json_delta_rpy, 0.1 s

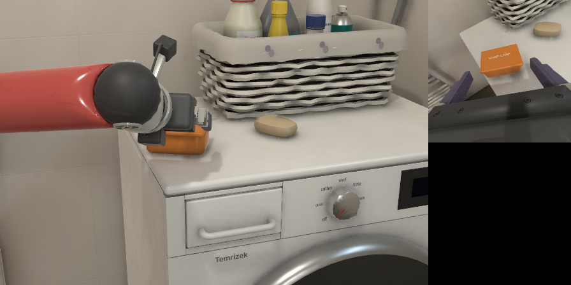R 355 -25 67, 39 81 -44, 90 -44 0, 110. Camera 162 -865 345, 28 90 -34, 95 -30 -1

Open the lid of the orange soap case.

{"arm": {"position": {"x": 2.0, "y": 4.4, "z": -2.1}}}
